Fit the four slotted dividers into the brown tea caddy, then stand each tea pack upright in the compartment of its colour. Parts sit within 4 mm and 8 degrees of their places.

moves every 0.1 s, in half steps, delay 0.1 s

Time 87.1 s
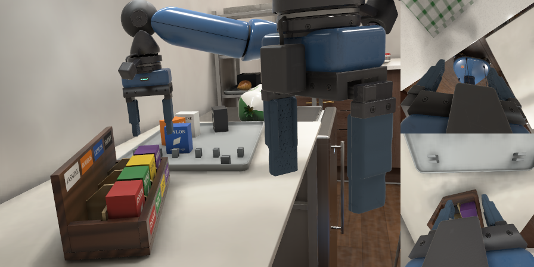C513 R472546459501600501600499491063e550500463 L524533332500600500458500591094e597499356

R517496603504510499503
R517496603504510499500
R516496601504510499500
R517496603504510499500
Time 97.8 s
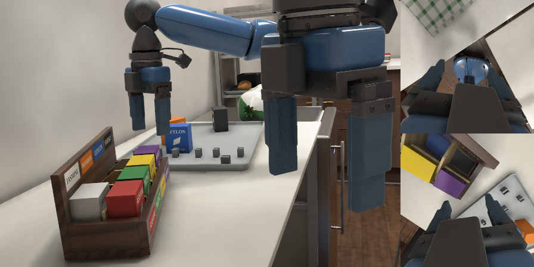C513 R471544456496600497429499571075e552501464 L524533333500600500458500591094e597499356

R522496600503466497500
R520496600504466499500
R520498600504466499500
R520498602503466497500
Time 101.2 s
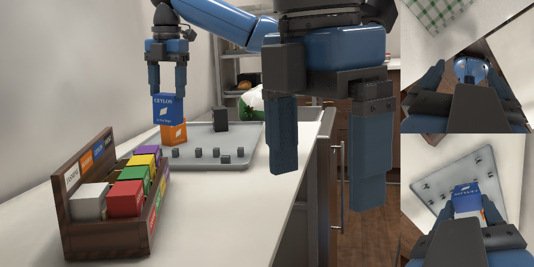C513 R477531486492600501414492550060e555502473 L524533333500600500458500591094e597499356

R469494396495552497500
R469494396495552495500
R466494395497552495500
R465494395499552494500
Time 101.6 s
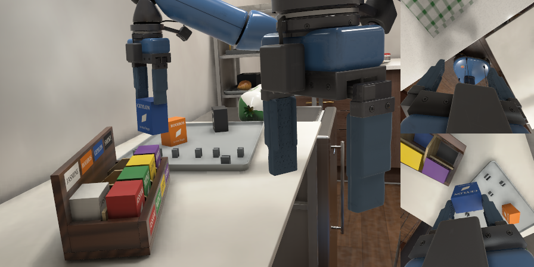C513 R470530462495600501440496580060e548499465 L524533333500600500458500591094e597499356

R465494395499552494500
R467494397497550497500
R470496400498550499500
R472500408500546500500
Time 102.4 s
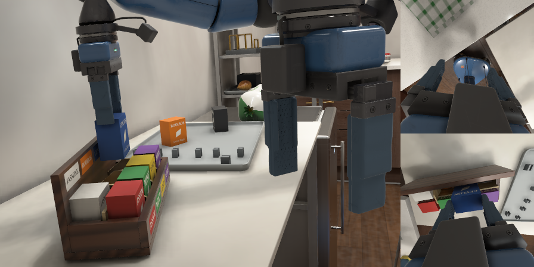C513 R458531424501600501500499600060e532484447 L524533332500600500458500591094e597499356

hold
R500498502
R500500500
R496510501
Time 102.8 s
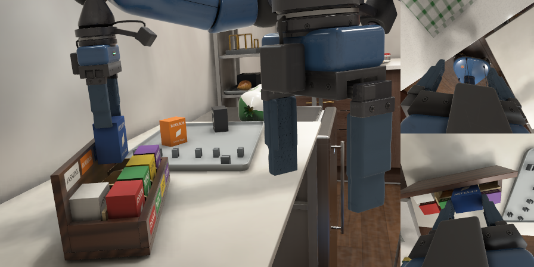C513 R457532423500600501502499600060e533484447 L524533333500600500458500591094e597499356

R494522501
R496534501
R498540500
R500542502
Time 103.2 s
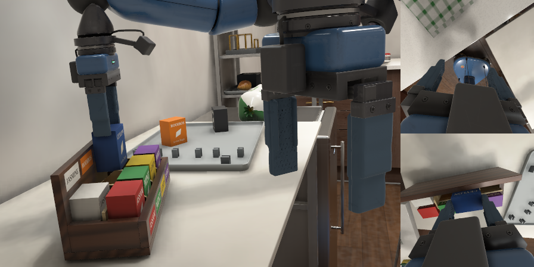C513 R456537423500600501502499600060e532484447 L524533332500600500458500591094e597499356

R500542502
R502540500
R502536500
R502528500
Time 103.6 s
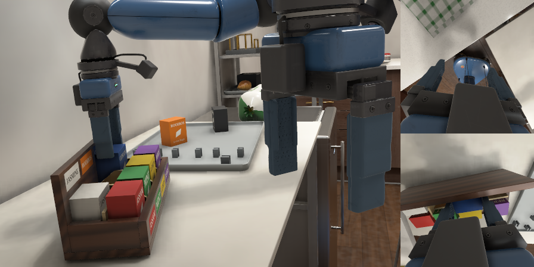C513 R456546423500600501502499600060e532484447 L524533333500600500458500591094e597499356

R502520500500502500509
R502510500
R500502500500500500500
hold
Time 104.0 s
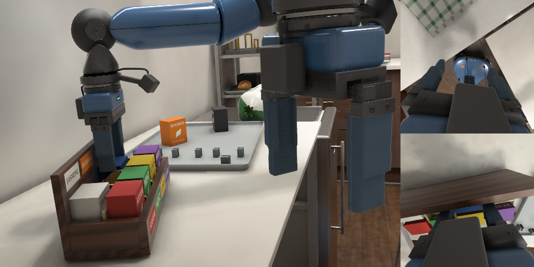C513 R457551423500600501503499600060e532484447 L524533333500600500458500591094e597499356

hold
hold
R502484510500502500500
R506470523500504500500
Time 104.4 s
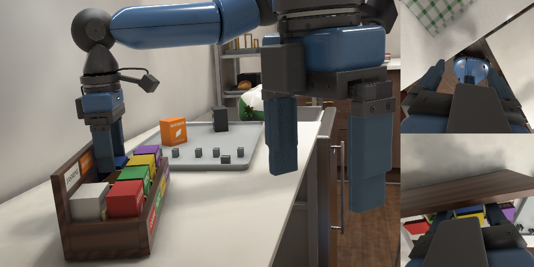C513 R457551423500600501503499600069e532484447 L524533333500600500458500591094e597499356

R511472553500510500503
R517482580500518500500
R519490596500522500500
R520494600500522500505
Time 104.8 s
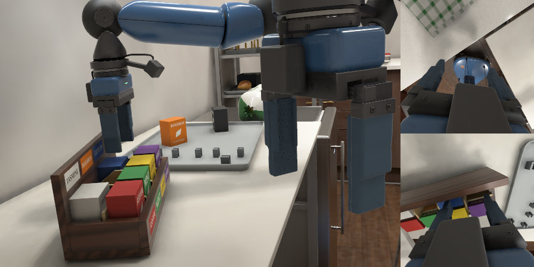C513 R459546437500600501513499599069e536489453 L524533332500600500458500591094e597499356

R520496600500520500500
R520498598500520500500
R520496598500522500500
R520496598502522500500
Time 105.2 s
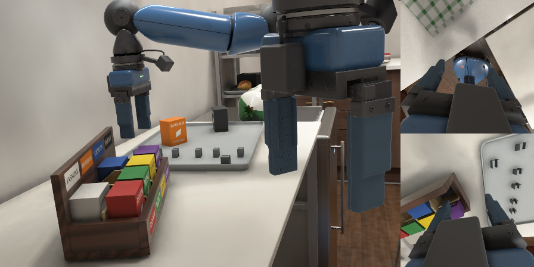C513 R463545457500600500527500596074e542495463 L524533333500600500458500591094e597499356

R522496600501522498500
R520496600500522500500
R520496600500520500500
R520498598500520500500
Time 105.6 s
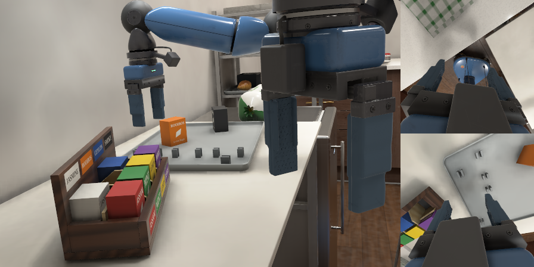C513 R468544482500600500545500589074e546497472 L524533333500600500458500591094e597499356

R520496598500522500500
R520496598502522500500
R520494598502522500500
R520496598500520500500
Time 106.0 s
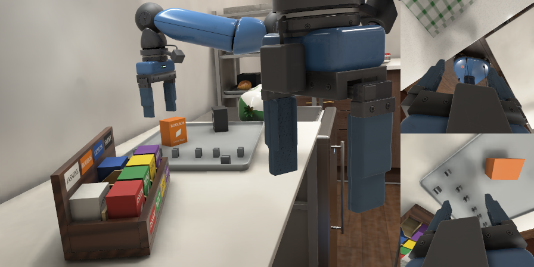C513 R472544504500600500559500581074e548497480 L524533333500600500458500591094e597499356

R519500594500520500500
R517504586500518500500
R511512563502514500500
R508518535502508500500
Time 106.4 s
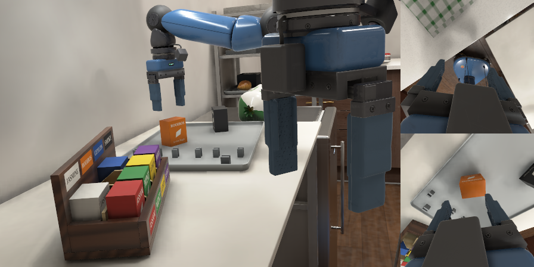C513 R476544524500600499570500571074e547495489 L524533333500600500458500591094e597499356

R503512514
R500504502
hold
hold
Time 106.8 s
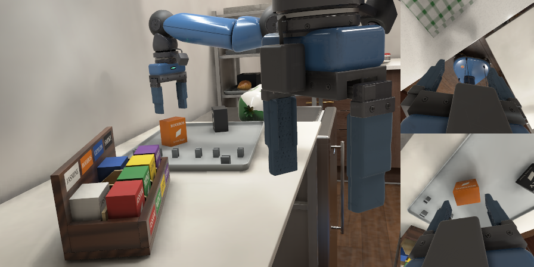C513 R476547527500600500572500570074e547495491 L524533333500600500458500591094e597499356

R500514500
R500530502
R500532500
R500526500500500502485
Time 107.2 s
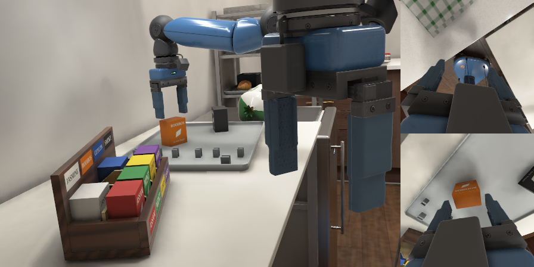C513 R476551527500600500572500570074e548495491 L524533333500600500458500591094e597499356

R500516500
hold
hold
hold
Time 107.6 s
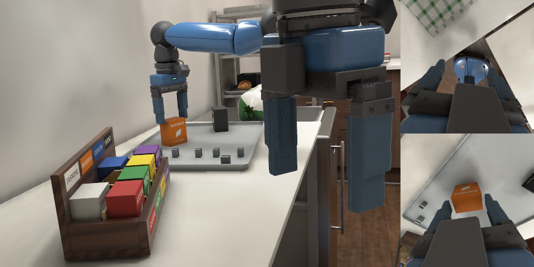C513 R476554527500600500572500570066e548495491 L524533333500600500458500591094e597499356

hold
hold
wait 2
R502480500
R502456500
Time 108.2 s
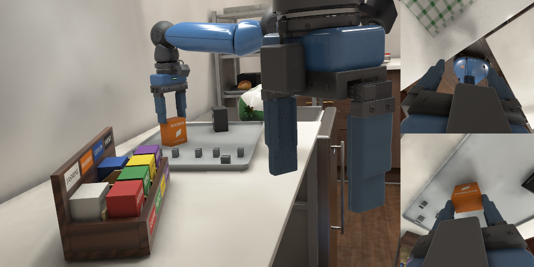C513 R476553527500600500572500570061e548495491 L524533333500600500458500591094e597499356

R500436500
R499424494
R495426472500496500500
R494438448500490500500
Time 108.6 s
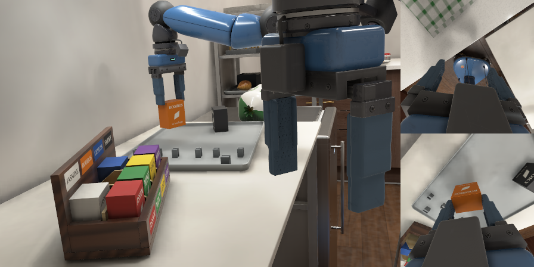C513 R476539526499600500571500570061e547495491 L524533333500600500458500591094e597499356

R492460424500486500500
R488482406500484500500
R488494398500482502500
R488496398501480504500
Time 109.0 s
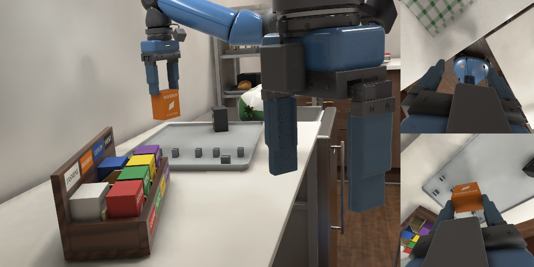C513 R474531507499600501563500578061e547496484 L524533333500600500458500591094e597499356

R488498400501480504500
R488496400499482504500
R488496398499482502500
R486496398500482500500
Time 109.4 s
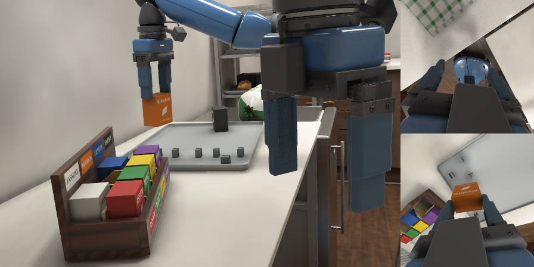C513 R471530485495600501551502586061e549499475 L524533333500600500458500591094e597499356

R484496399500482498500
R484496399498480499500
R482496401499480496500
R482496399499482496500
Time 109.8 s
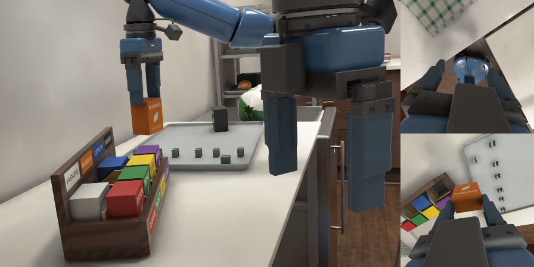C513 R468530462497600500538501593061e546498466 L524533333500600500458500591094e597499356

R482496399500482498500
R482496399500482498500
R482496399500482498500
R484496399500482500500
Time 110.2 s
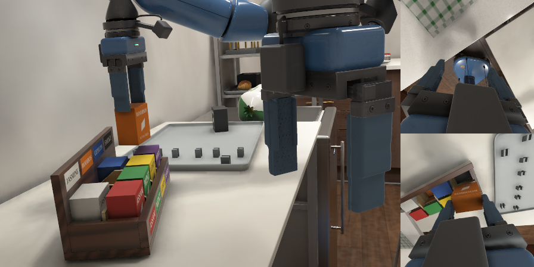C513 R464529439499600500524500597061e540493457 L524533333500600500458500591094e597499356

R484494401500480500500
R482496401498480500500
R481498406498482500500
R483502414500484500500
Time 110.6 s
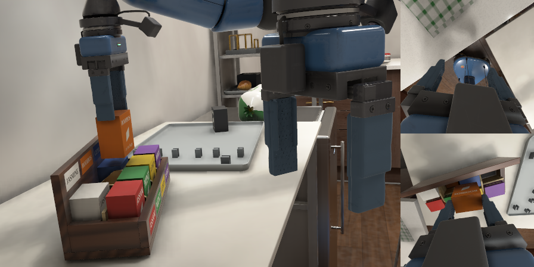C513 R460529417500600500510500600061e535486446 L524533332500600500458500591094e597499356

R485512440500490500500
R488518466498494500500
R493512487
hold
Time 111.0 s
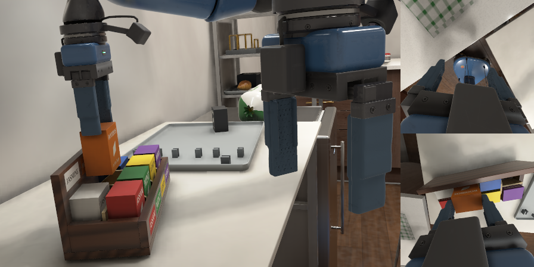C513 R457531405500600501503499600061e530478438 L524533332500600500458500591094e597499356

R500500502
hold
hold
R498510500500500502500
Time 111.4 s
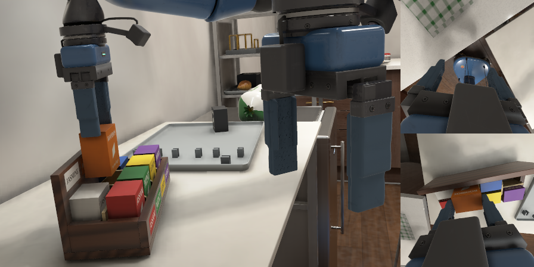C513 R457532405500600500502500600061e530477438 L524533333500600500458500591094e597499356

R496522501
R496532501
R496538501
R500540500
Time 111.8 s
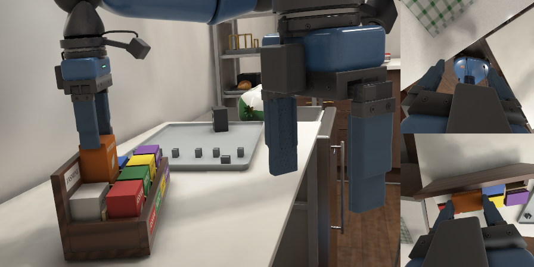C513 R456538405499600500502500600061e530477438 L524533332500600500458500591094e597499356

R502538500
R502536500
R502532500
R502524500
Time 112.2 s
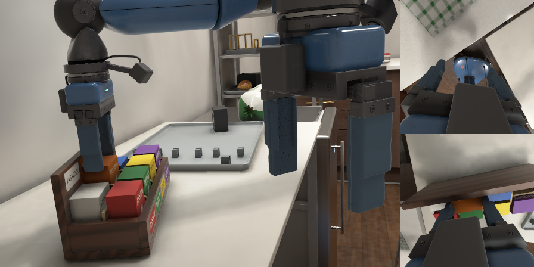C513 R456546405499600500502500600061e529476438 L524533333500600500458500591094e597499356

R502518500500500500509
R500510502
hold
hold
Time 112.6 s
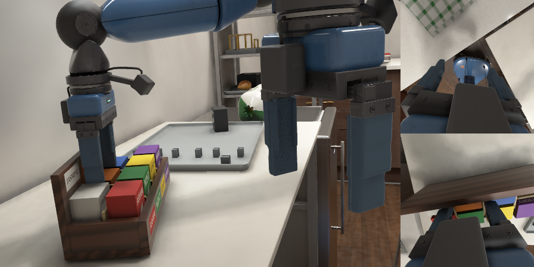C513 R456550405499600500502500600070e528475437 L524533333500600500458500591094e597499356

hold
hold
R505486513
R512476532500498500500
R523480562
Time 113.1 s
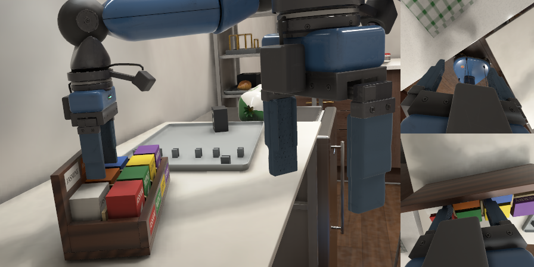C513 R457548407499600500502500600070e529477438 L524533332500600500458500591094e597499356

R534488589500498500503
R539494602
R537498604
R537500602500498498500
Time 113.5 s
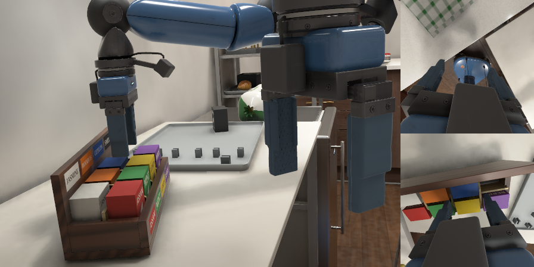C513 R464545427499600500501500600070e540491449 L524533333500600500458500591094e597499356

R537498602501498498504
R537498602502498500500
R537498602
R539498602500498500500
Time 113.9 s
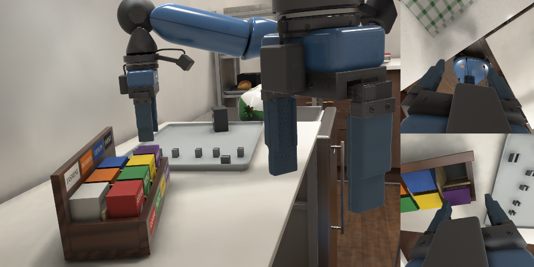C513 R472545449499600500499500600074e549499460 L524533332500600500458500591094e597499356

R539498602
R537498602501498498500
R537498602501498498500
R537498602502498500500
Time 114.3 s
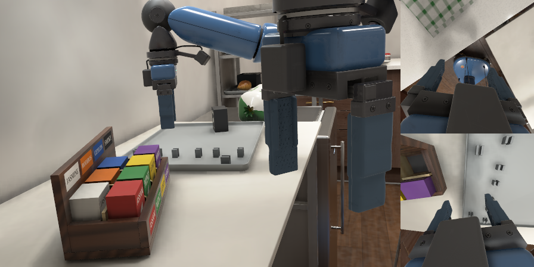C513 R480544472499600499498501600074e558504468 L524533333500600500458500591094e597499356

R536498600502498500500
R536498600502498500500
R537498602500498500500
R537498602500498500500
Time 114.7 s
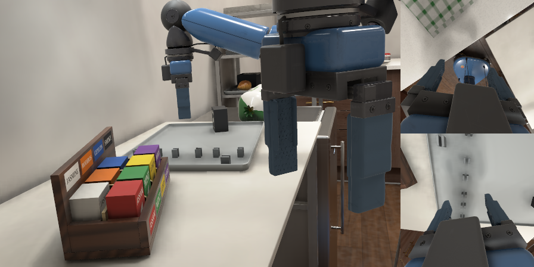C513 R488544495499600500496500600074e563506475 L524533332500600500458500591094e597499356

R537498602502498500500
R536498600501498498500
R536496600501498498500
R537496602502498500500
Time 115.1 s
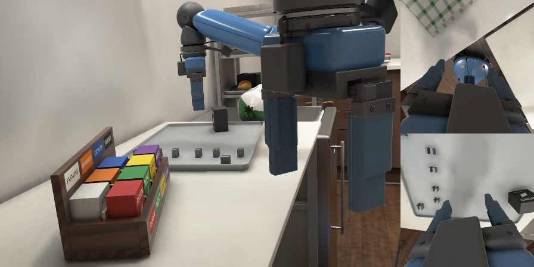C513 R496544518500600499494501600074e565505482 L524533333500600500458500591094e597499356

R535498603
R536498600500498500500
R536496600
R536500598502498500500
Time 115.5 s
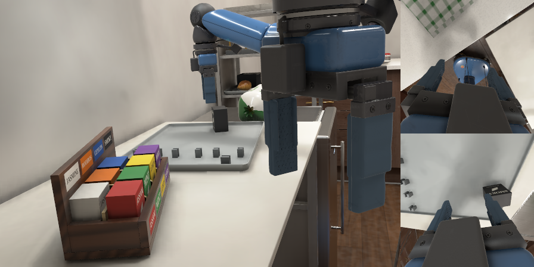C513 R503543538500600499493501600074e565503490 L524533333500600500458500591094e597499356

R532504589
R524512564
R513520538
R506514517
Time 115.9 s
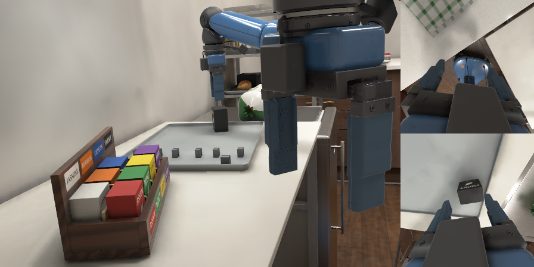C513 R511545558500600500492500600074e564500500 L524533333500600500458500591094e597499356

hold
hold
R500500498500498500500
hold
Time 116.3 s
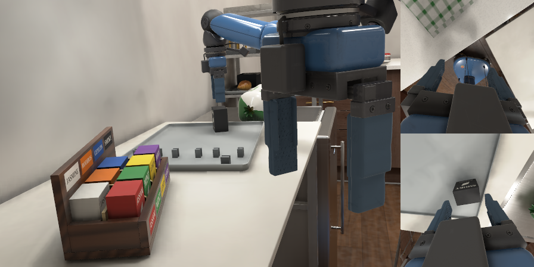C513 R511547559500600500492500600074e564500501 L524533333500600500458500591094e597499356

hold
R500514500500502500500
R498528500
R500532500
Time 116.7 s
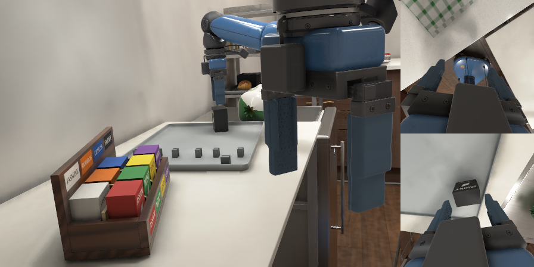C513 R511549559500600500492500600074e564500500 L524533333500600500458500591094e597499356

R500526500
R500514500
hold
hold
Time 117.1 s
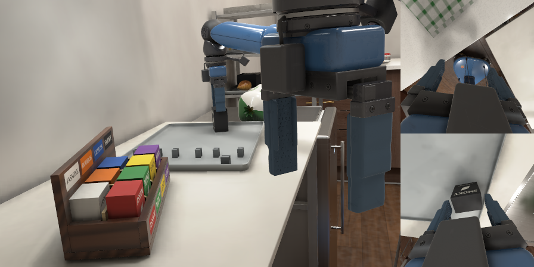C513 R511554559500600500492500600074e564500500 L524533333500600500458500591094e597499356

R501500498500500500485
hold
R500500500
hold
hold
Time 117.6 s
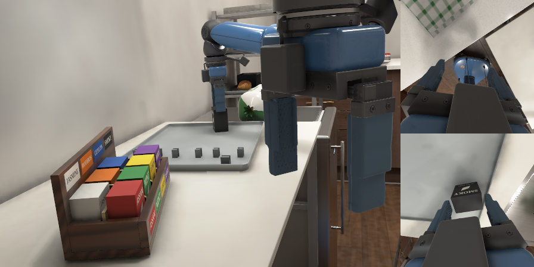C513 R511554559500600500492500600073e565500500 L524533333500600500458500591094e597499356

hold
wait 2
R502478500
R502454500502500501500
R500432498
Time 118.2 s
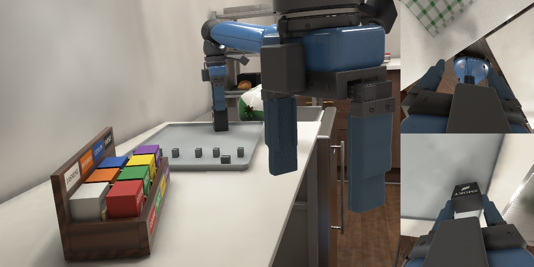C513 R511552559500600500492500600060e565500500 L524533333500600500458500591094e597499356

R500422492503500503500
R491426469506500507500
R480442441506502507500
R470464419506502507500
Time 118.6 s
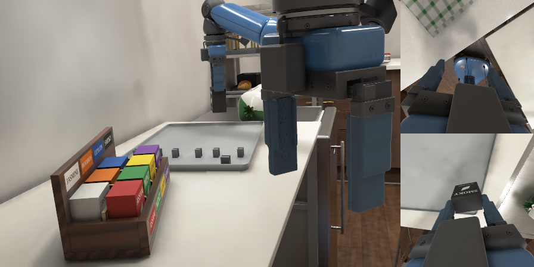C513 R510536556496600503492497600060e565501499 L524533333500600500458500591094e597499356

R463486404504502507500
R460496401501502506500
R460496403499502506500
R459496405499502506500
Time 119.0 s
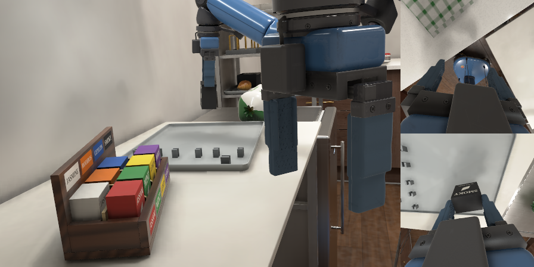C513 R503531539492599507494493600060e566504488 L524533332500600500458500591094e597499356

R459498405497502505500
R459498405497502505500
R459498405497502503500
R456496404494502501500
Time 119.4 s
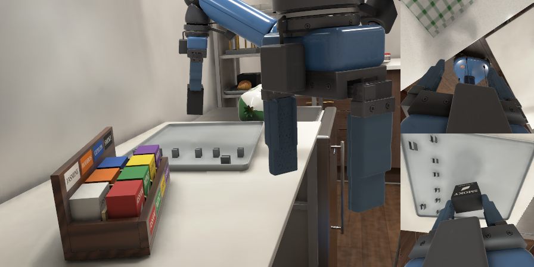C513 R493531515488599506496493600060e566506480 L524533333500600500458500591094e597499356

R456496404494502501500
R457496406496502501500
R455496406496502499500
R453496406495502497500
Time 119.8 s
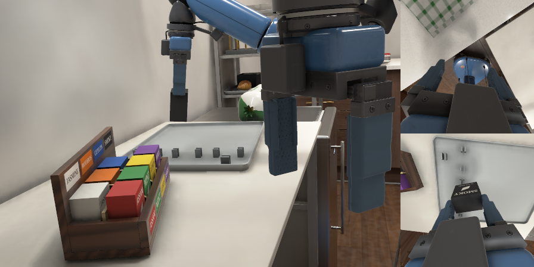C513 R484530493487599504498496600060e562505475 L524533333500600500458500591094e597499356

R455496406495502495500
R453494406495502495500
R452494404497502495500
R452496404498502492500
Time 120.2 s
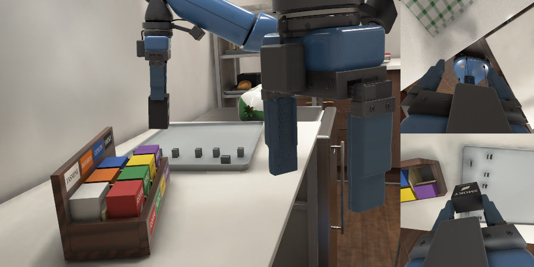C513 R473529472491600501500499600060e552501469 L524533333500600500458500591094e597499356

R450496405498502490500
R451496407498502492500
R456500412501502494500
R470512437
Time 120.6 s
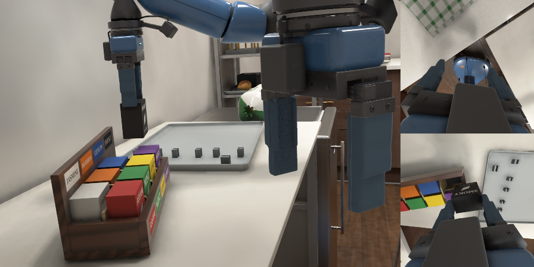C513 R462529450498600500501500600060e540493460 L524533333500600500458500591094e597499356

R485520464
R495514487498500500500
hold
hold
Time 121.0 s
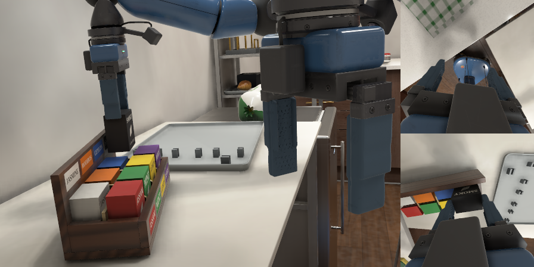C513 R458532440500600501502499600060e535488455 L524533332500600500458500591094e597499356

hold
R496510501
R494522501
R494532501
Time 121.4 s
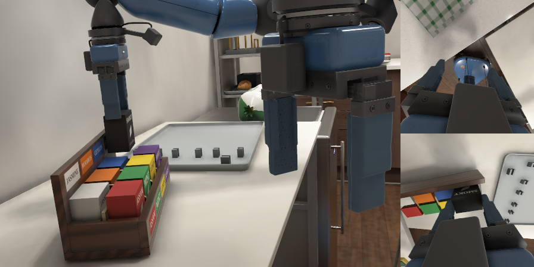C513 R458532441499600500502500600060e535488456 L524533333500600500458500591094e597499356

R498538500
R500540500
R502540501
R502536501
